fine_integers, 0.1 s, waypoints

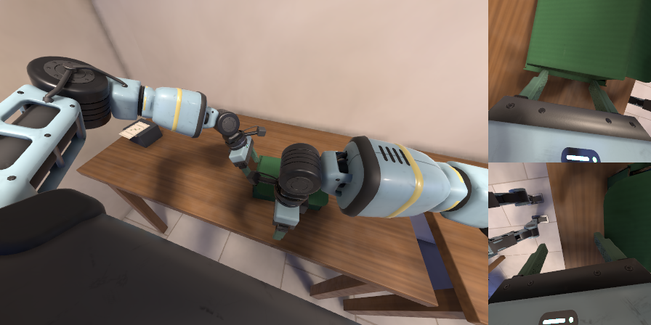R 378 1 114, 0 2 -100, 99 12 0, 90. L 547 123 86, 6 -46 -89, -99 -13 0, 80. Base. Head 20 48. Camera 170 27 544, 63 23 -74, 34 -94 0
37849,96,11411,-20742,-23438,-199,8975,54669,12326,8575,20840,-18323,5126,7956,0,0,0,3488,8364

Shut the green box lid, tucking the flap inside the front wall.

41949,523,11411,-20736,-23419,-199,8975,54665,12354,7410,20931,-18383,4876,7944,35,4,-1,3407,8367
